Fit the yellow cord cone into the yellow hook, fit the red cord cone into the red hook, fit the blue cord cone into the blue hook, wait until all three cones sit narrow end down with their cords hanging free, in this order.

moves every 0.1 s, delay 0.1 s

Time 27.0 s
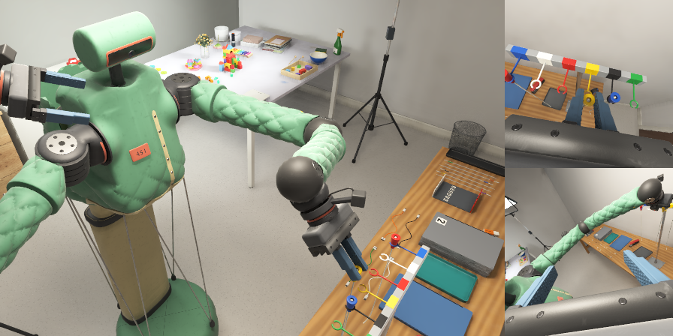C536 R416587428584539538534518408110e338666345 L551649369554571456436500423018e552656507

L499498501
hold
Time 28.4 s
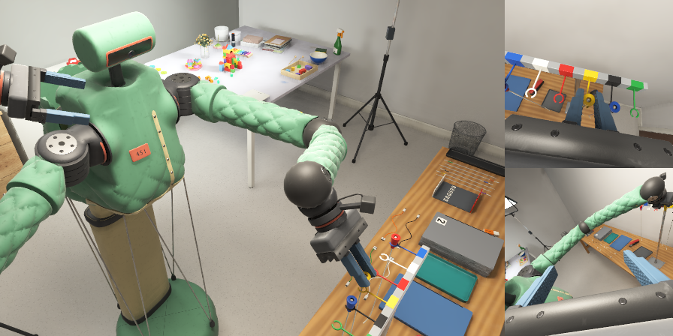C536 R416587428584539538534518408110e338666345 L555650365554572456436500423018e552655506

L500508503
L500507502
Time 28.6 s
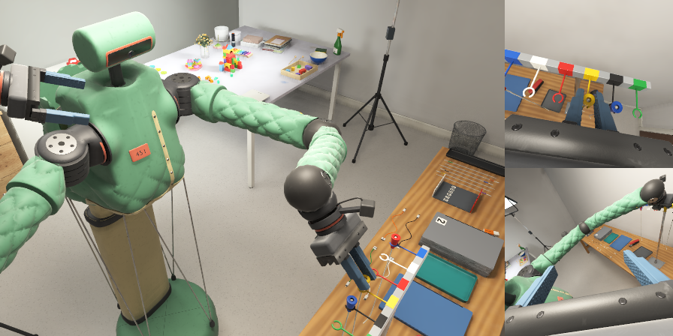C536 R416587428584539538534518408110e338666345 L555652366554571456436500423018e552657506

L499504502
L499501502500500500518
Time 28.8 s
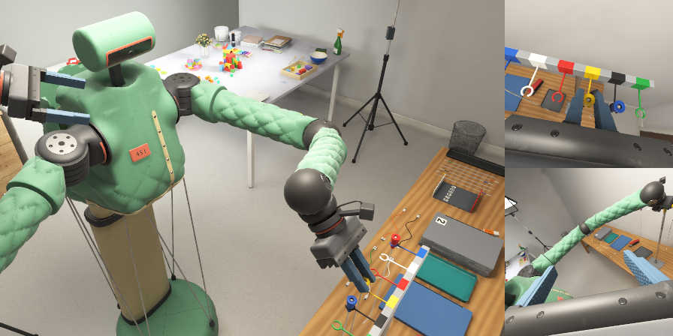C536 R416587428584539538534518408110e338666345 L555654366554571456436500423018e552658506

hold
hold
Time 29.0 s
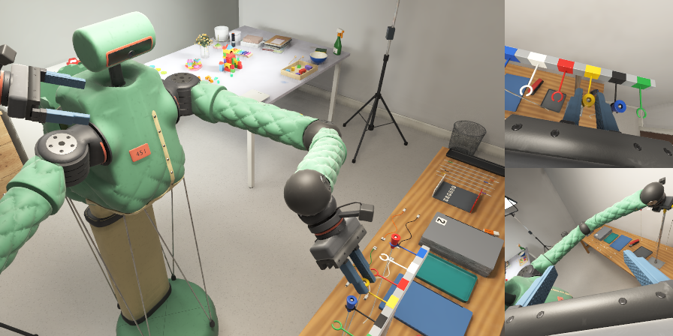C536 R416587428584539538534518408110e338666345 L555654366554571456436500423033e552658506

hold
hold
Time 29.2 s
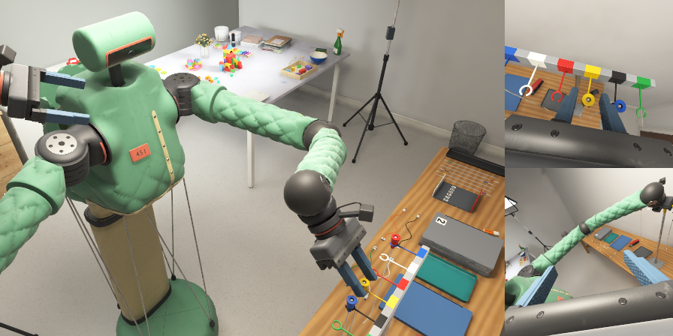C536 R416587428584539538534518408110e338666345 L555654365554571456436500423036e552658506

hold
hold
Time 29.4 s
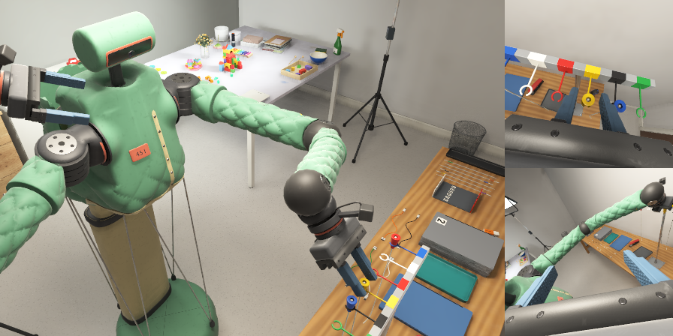C536 R416587428584539538534518408110e338666345 L555654366554571456436500423036e552658506

L497495504
L494492506
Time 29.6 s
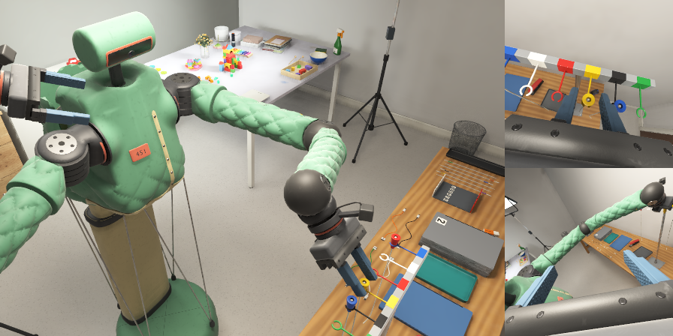C536 R416587428584539538534518408110e338666345 L555654366554572456436500423036e552658506

L492488509
L491486511
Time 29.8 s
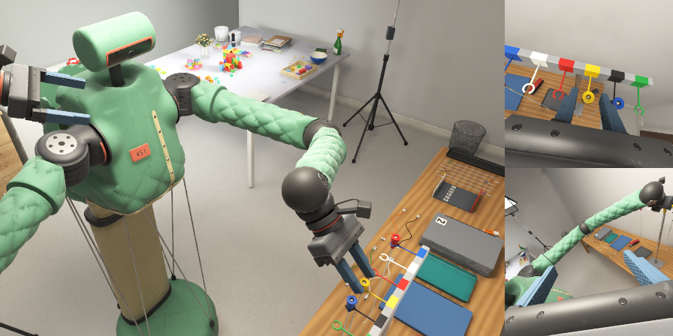C536 R416587428584539538534518408110e338666345 L553653367554571456436500423036e552658507

L494486513
L499489516
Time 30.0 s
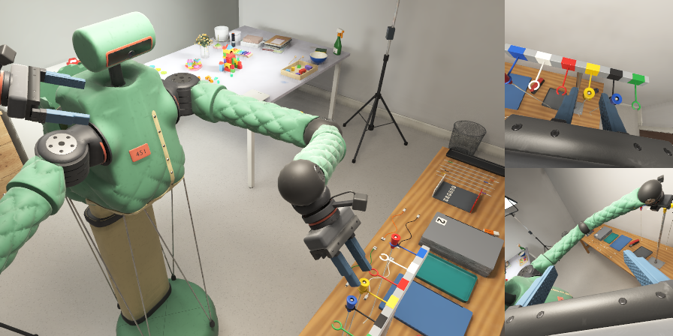C536 R416587428584539538534518408110e338666345 L552650369554571455436500423036e553656507

L509492522
L518494529500500501500
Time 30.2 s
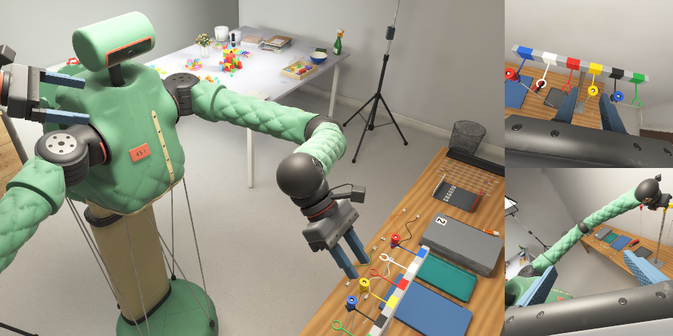C536 R416587428584539538534518408110e338666345 L552648372554571456436500423036e554656509

L525497536
L529498539
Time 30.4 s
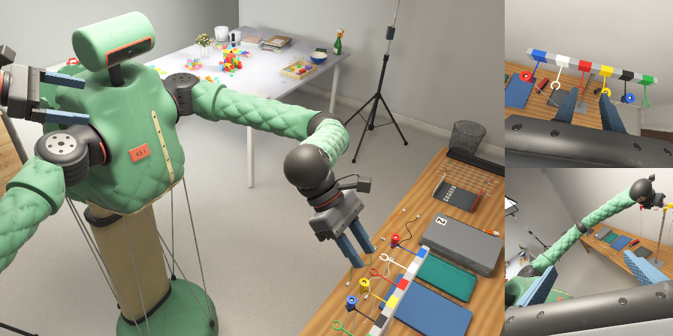C536 R416587428584539538534518408110e338666345 L557647378554572456436500423036e556656514

L530498538
L527498535501500500500
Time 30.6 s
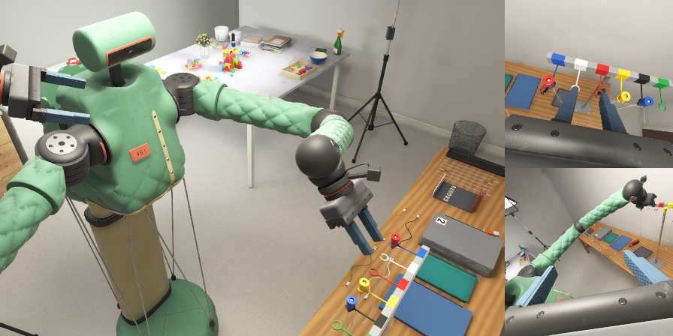C536 R416587428584539538534518408110e338666345 L563647386554572455436500423036e560657522

L521498529
L517498523
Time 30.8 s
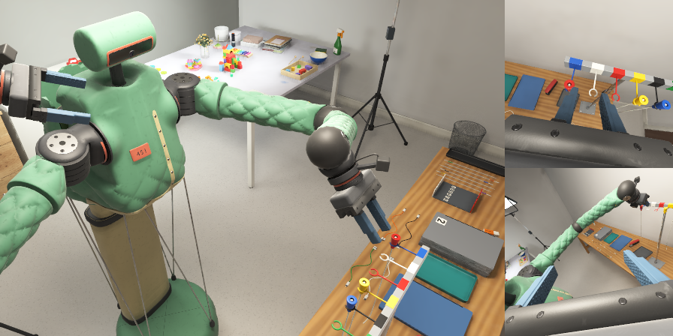C536 R416587428584539538534518408110e338667345 L569647393553572456436500423036e563658529

L512499516
L507499511
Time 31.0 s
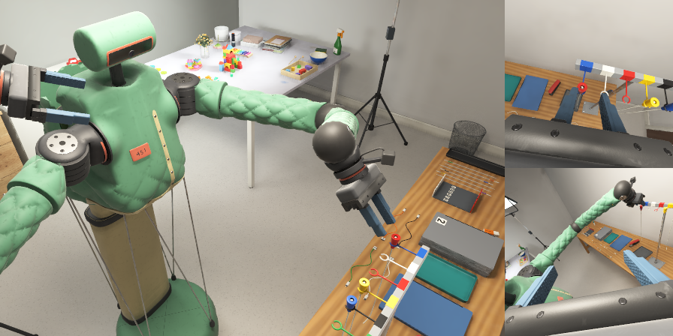C536 R416587428584539538534518408110e338667345 L572647397554572456436500423036e564659534

hold
hold
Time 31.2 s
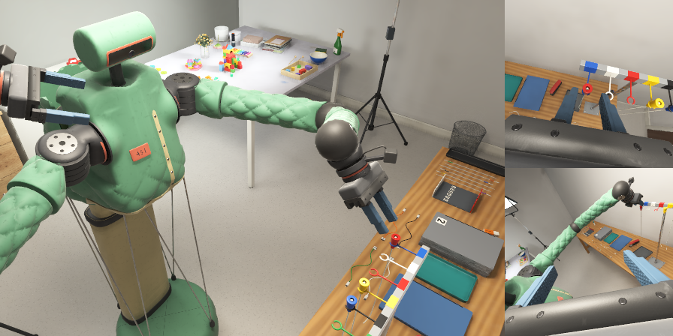C536 R416587428584539538534518408110e338667345 L573647399554572456436500423036e565659536

hold
L502501502
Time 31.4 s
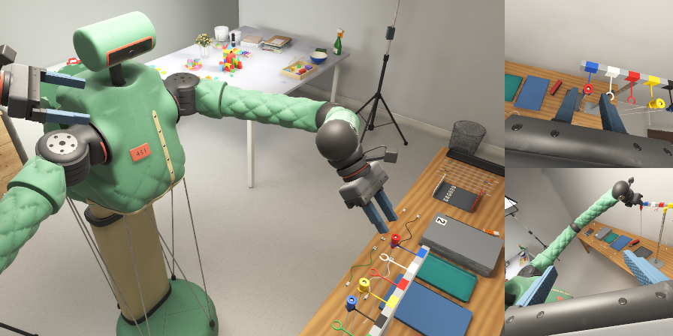C536 R416587428584539538534518408110e338667345 L573647399554572456436500423036e565659537

L504504500
L507509497
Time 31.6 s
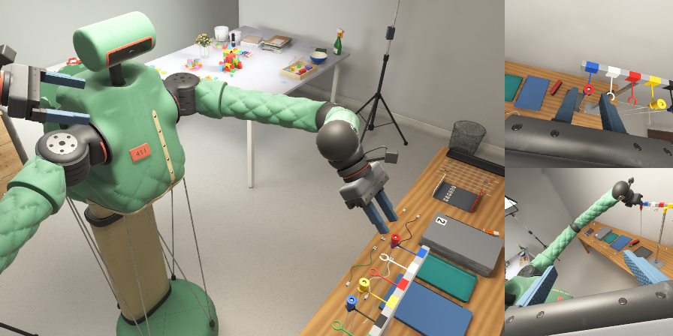C536 R416587428584539538534518408110e338667345 L574648399554572456436501423036e565659537

L509511494
L510511494
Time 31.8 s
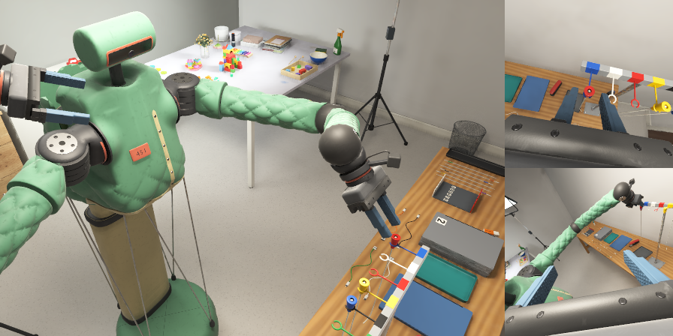C536 R416587428584539538534518408110e338667345 L576650397553572456436501423036e565660537

L508508496
L504505498
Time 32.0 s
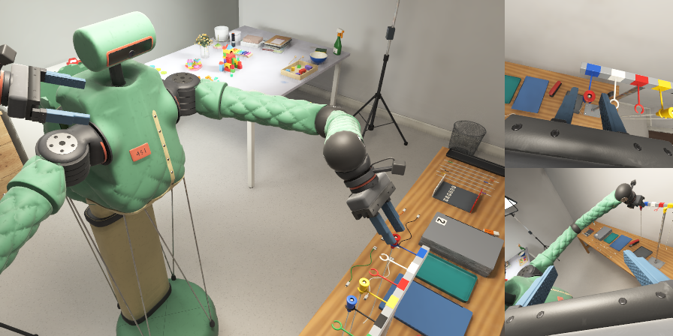C536 R416587428584539538534518408110e338667345 L578653396553572456436501423036e565662536

L502502500
hold
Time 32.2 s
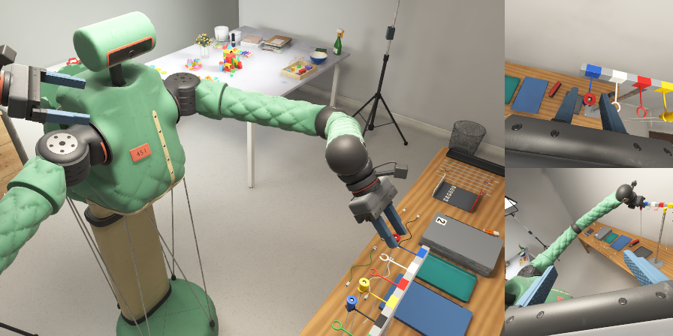C536 R416587428584539538534518408110e338667345 L579654395554572456436501423036e565662536

hold
L499499502500500501476
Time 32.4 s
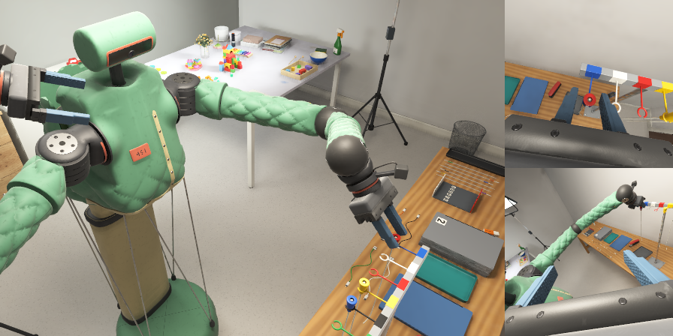C536 R416587428584539538534518408110e338667345 L579654395554572456436501423036e565662536

hold
hold
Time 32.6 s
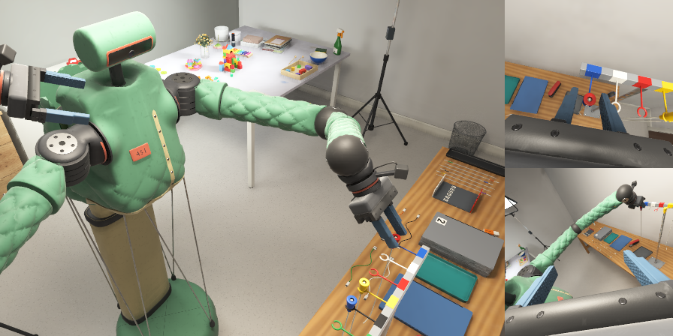C536 R416587428584539538534518408110e338667345 L579654395553573456436500423028e565663535

hold
hold
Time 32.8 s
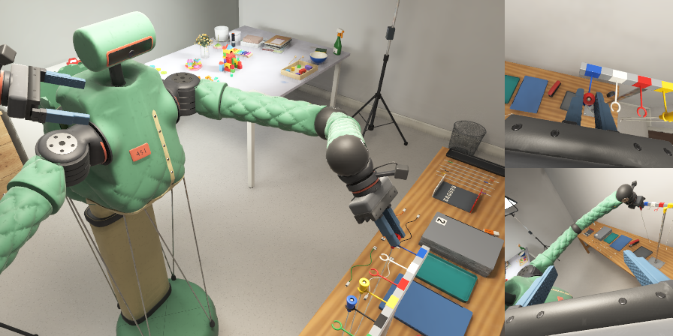C536 R416587428584539538534518408110e338667345 L579654395553573456436500423018e565663535

hold
L500498502500500500492
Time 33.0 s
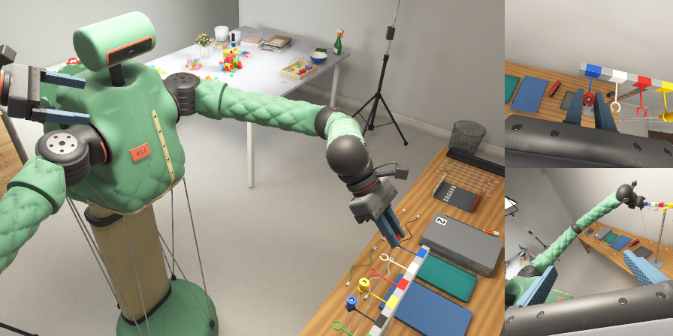C536 R416587428584539538534518408110e338667345 L579654395553573456436500423018e565663535

hold
L501498502
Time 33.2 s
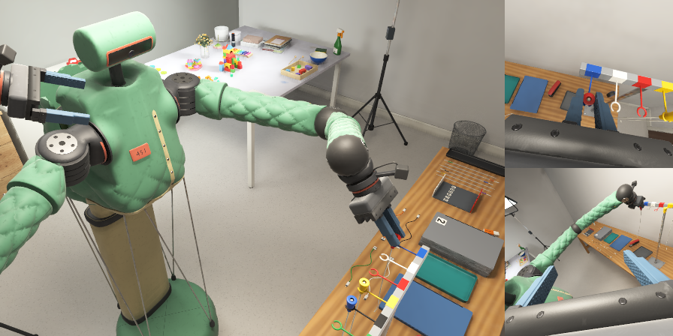C536 R416587428584539538534518408110e338667345 L579654395553573456436500423018e565662535

hold
hold
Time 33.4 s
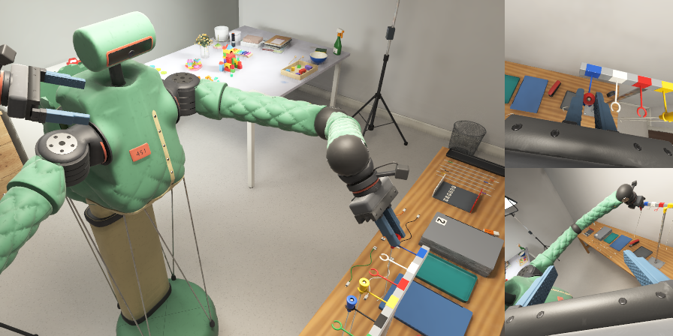C536 R416587428584539538534518408110e338667345 L579654395553573456436500423018e565662535

hold
L500495502
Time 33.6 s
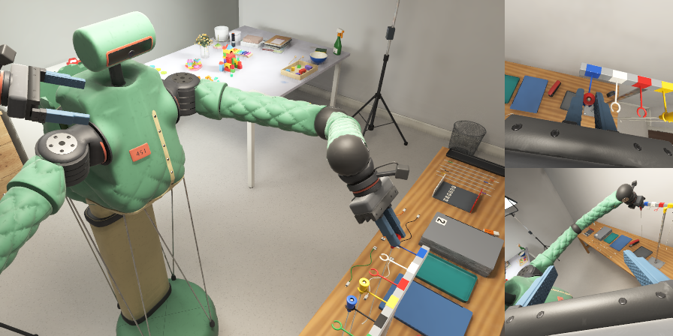C536 R416587428584539538534518408110e338667345 L579654395553573456436500423018e565662535

L500491502
L500488503
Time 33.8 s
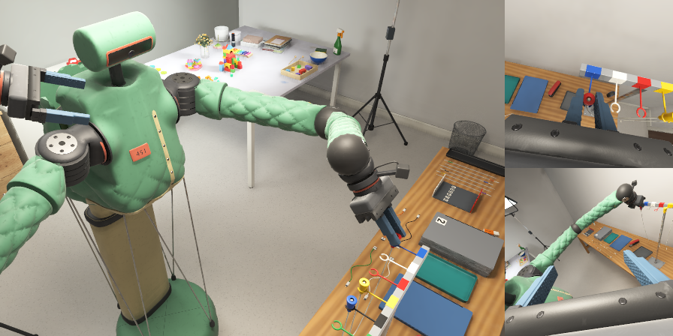C536 R416587428584539538534518408110e338667345 L579653395553573456436500423018e565662535

L498487503
L496488505
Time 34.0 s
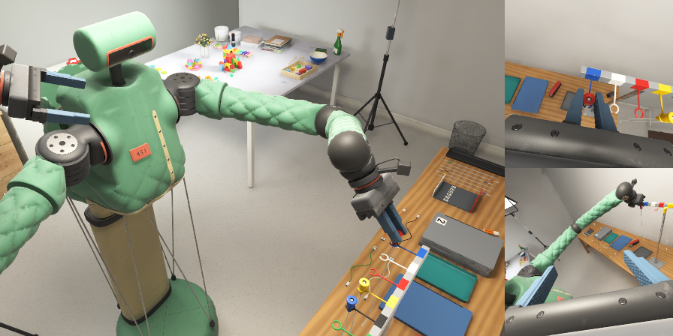C536 R416587428584539538534518408110e338667345 L579651395553573457436500423018e565661535

L494492507
L492495509
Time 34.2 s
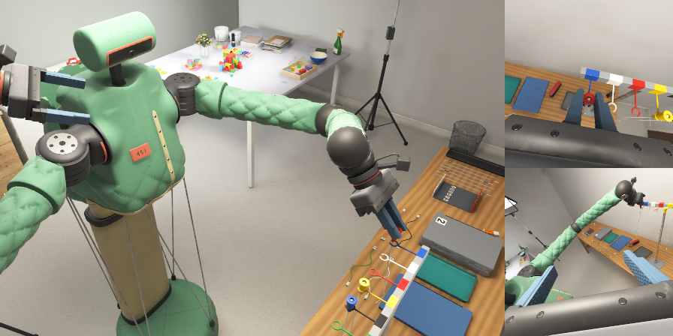C536 R416587428584539538534518408110e338667345 L578649396553573456436500423018e565660535

L490498509
L489499506
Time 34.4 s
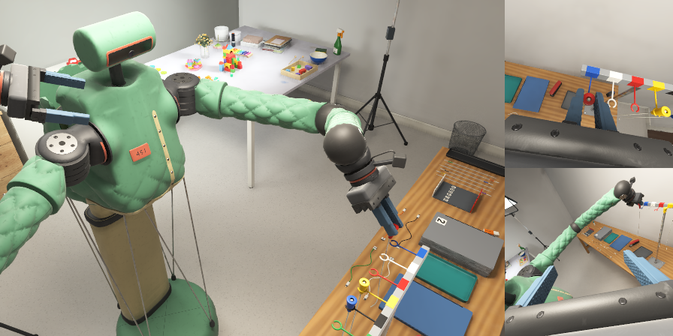C536 R416587428584539538534518408110e338667345 L576649397553573456436500423018e565660536

L490499501
L488498495
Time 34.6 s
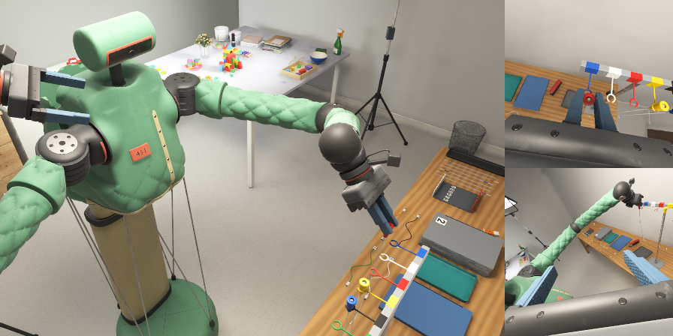C536 R416587428584539538534518408110e338667345 L574649398553573456436500423018e565660536

L485498489
L481499482
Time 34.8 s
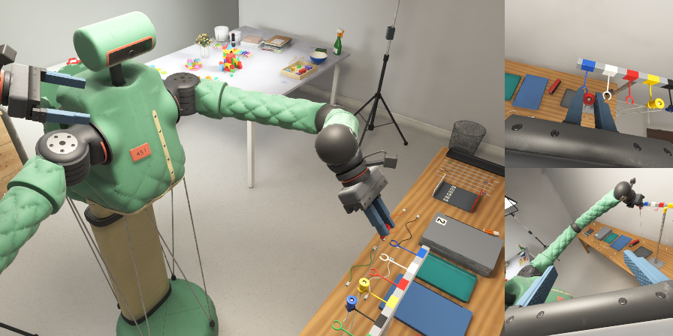C536 R416587428584539538534518408110e338667345 L572649396553573456436500423018e565660535

L479499478
L479498477
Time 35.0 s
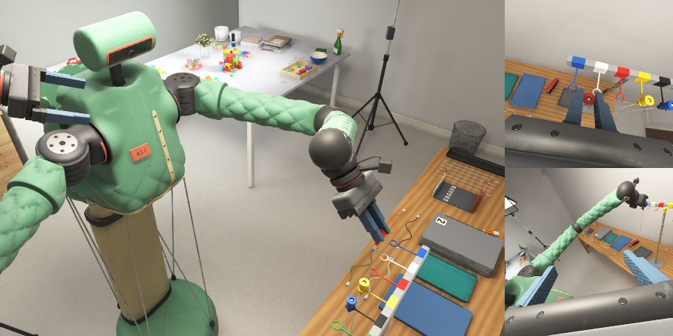C536 R416587428584539538534518408110e338667345 L568649391553573457436500423018e563659530

L481498479
L485498483
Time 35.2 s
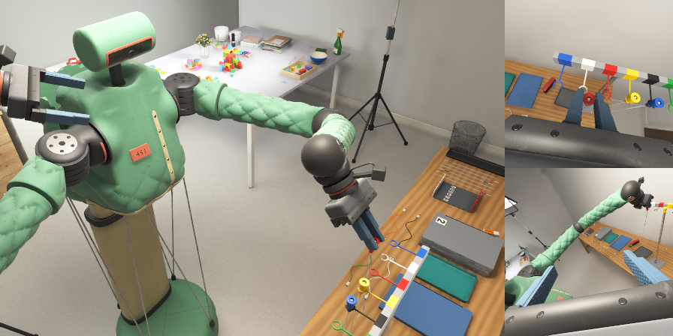C536 R416587428584539538534518408110e338667345 L563649386553573457436500423018e561658525

L489498486
L495498490
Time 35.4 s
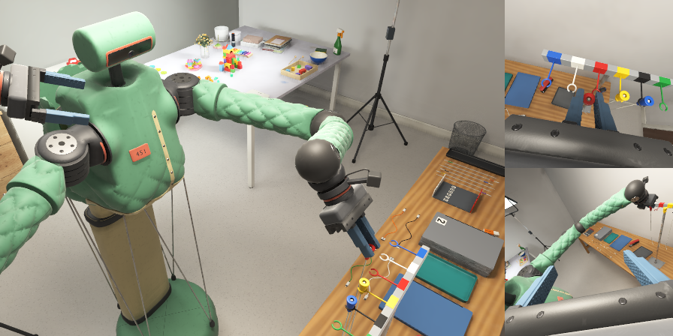C536 R416587428584539538534518408110e338667345 L560649382553573457436500423018e559658521

L498498493
hold
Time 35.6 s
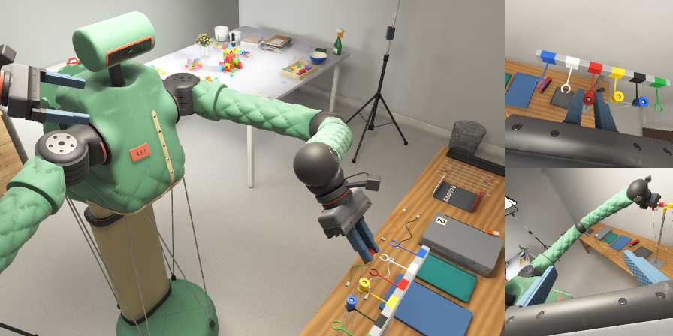C536 R416587428584539538534518408110e338666345 L560649380553573457436500423018e558657518

L499498501499500499500
hold
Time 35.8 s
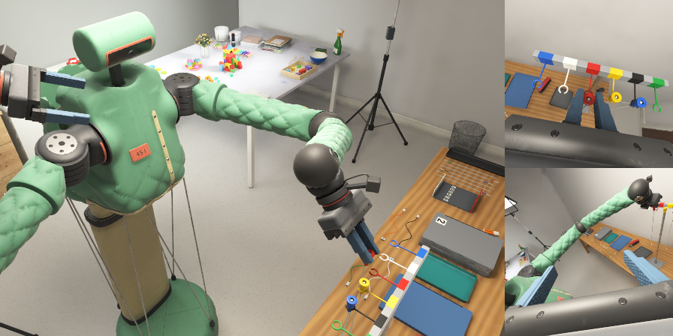C536 R416587428584539538534518408110e338666345 L560649379553573456436500423018e558657517

hold
L502497500
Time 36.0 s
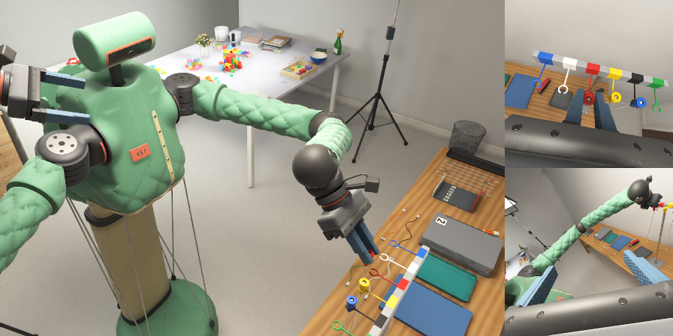C536 R416587428584539538534518408110e338666345 L559649379553572456436500423018e558657517

L505497498
L507498497
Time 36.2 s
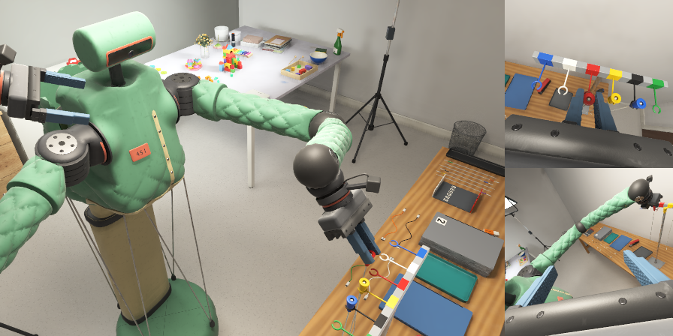C536 R416587428584539538534518408110e338667345 L560649378553572456436500423018e558657517

L507499496
L505500497
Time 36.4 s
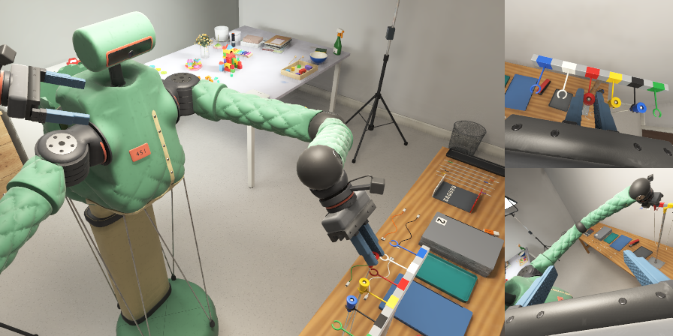C536 R416587428584539538534518408110e338667345 L562649377553572456436500423018e557656516

L503501499
L501505500
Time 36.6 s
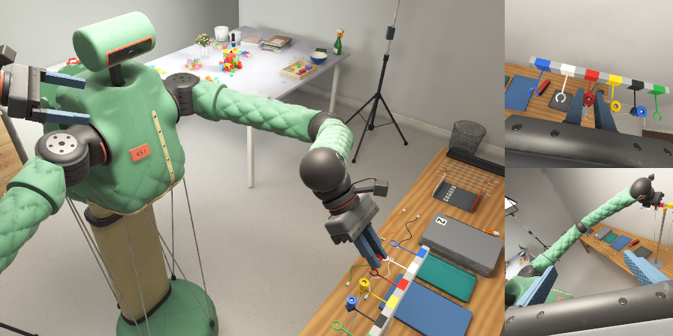C536 R416587428584539538534518408110e338667345 L563649376553572456436500423018e557656516

L500508501
L499508502
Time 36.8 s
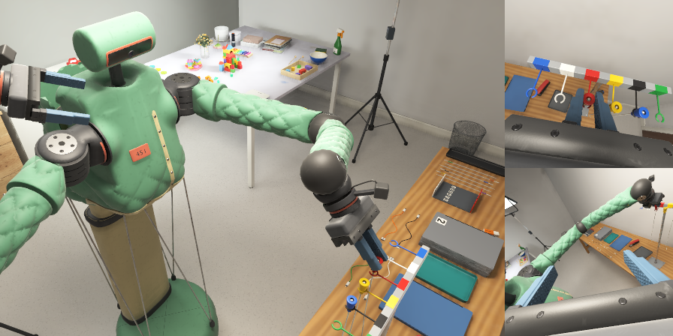C536 R416587428584539538534518408110e338666345 L563651376553572456436500423018e557657516

L499507502
L499505502
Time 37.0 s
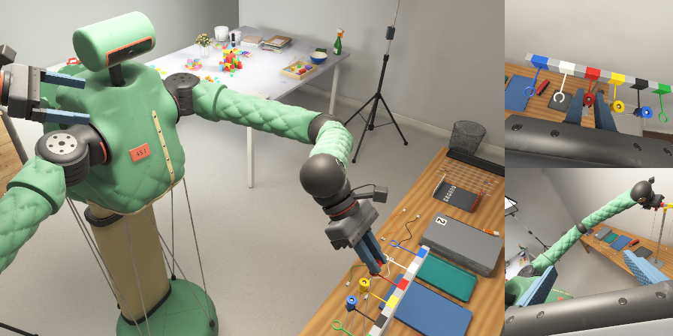C536 R416587428584539538534518408110e338666345 L563653376554572456436500423018e557658516

L499502502500500501518
hold
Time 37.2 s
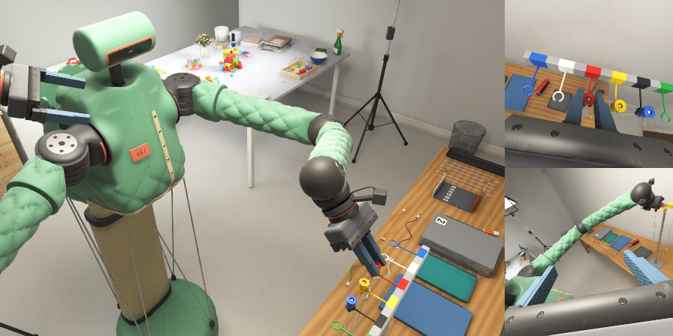C536 R416587428584539538534518408110e338667345 L563654376553572456436500423018e557659516

L499499502500500500500
hold
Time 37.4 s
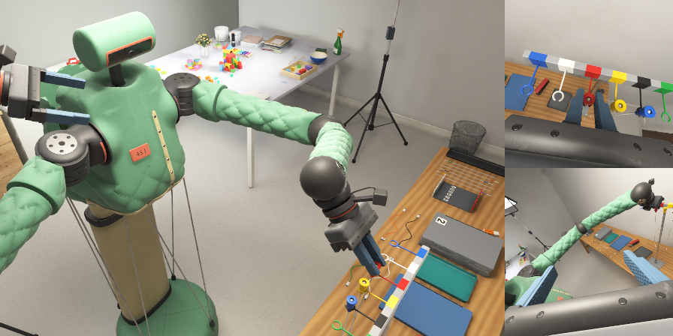C536 R416587428584539538534518408110e338667345 L563654376553573456436500423028e557659516

hold
L500498502
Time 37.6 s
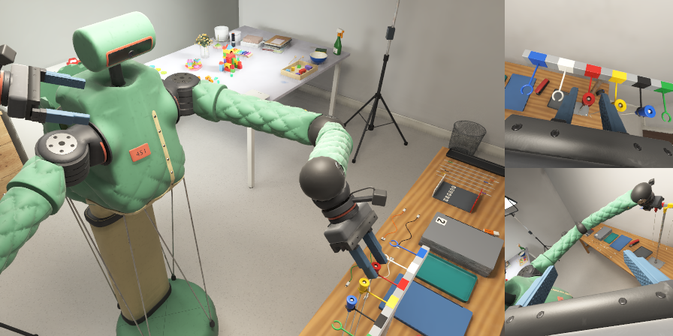C536 R416587428584539538534518408110e338667345 L563654375553572456436500423036e557659516

hold
hold
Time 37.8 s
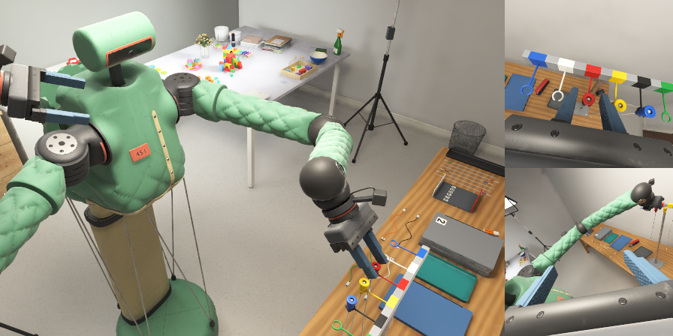C536 R416587428584539538534518408110e338667345 L563654375553572456436500423036e557659516

hold
L497495504
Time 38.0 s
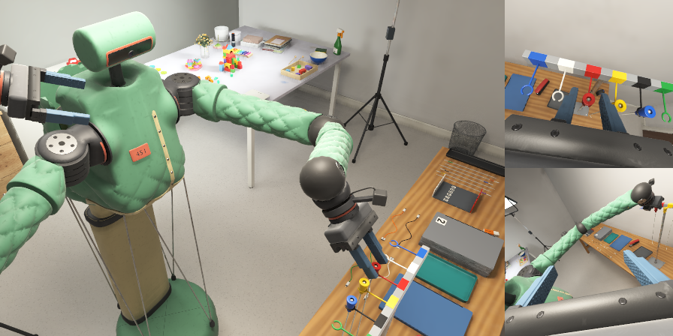C536 R416587428584539538534518408110e338667345 L563654375553572456436500423036e557659516

L494491506
L492487509
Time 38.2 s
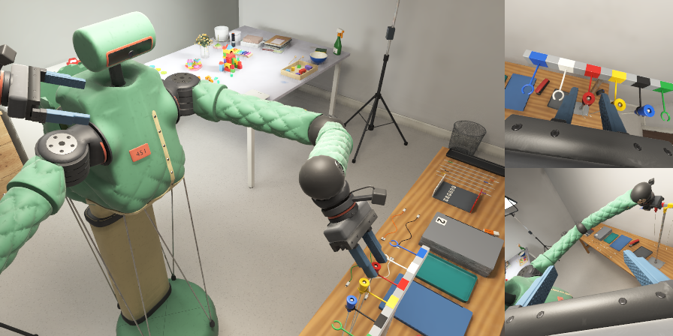C536 R416587428584539538534518408110e338667345 L562653376553572456436500423036e557659516

L490485509
L488486506
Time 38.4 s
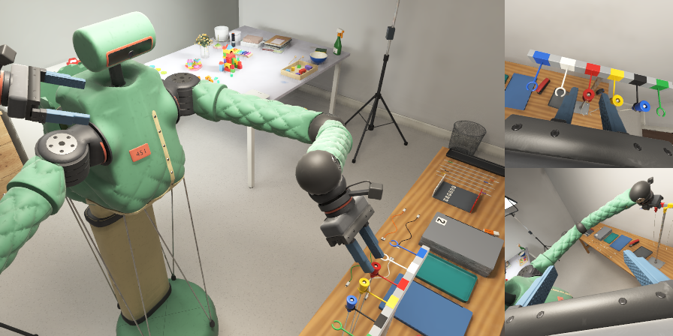C536 R416587428584539538534518408110e338667345 L560651378553572456436500423036e557658517

L486489500
L482492490
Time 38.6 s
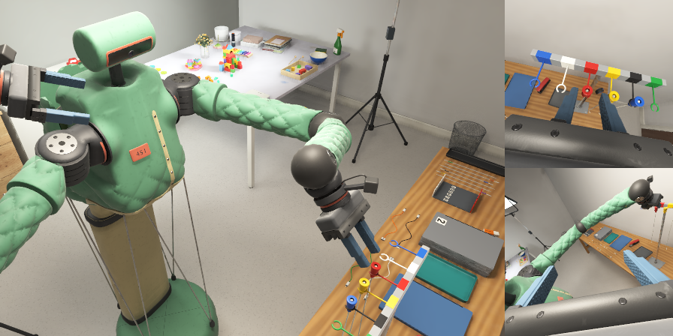C536 R416587428584539538534518408110e338666345 L558648378553572456436500423036e557657516

L478494481
L474497475
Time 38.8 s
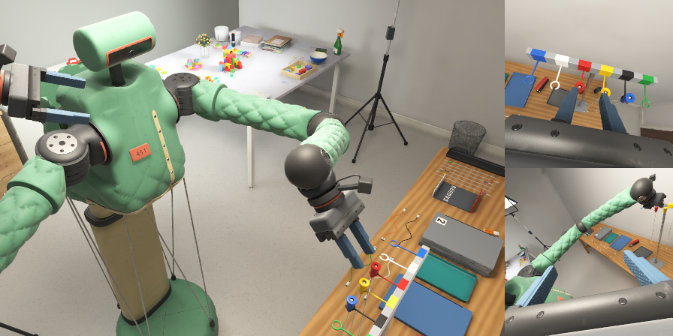C536 R416587428584539538534518408110e338667345 L554647375553572456436500423036e556655514

L474498473
L479498477
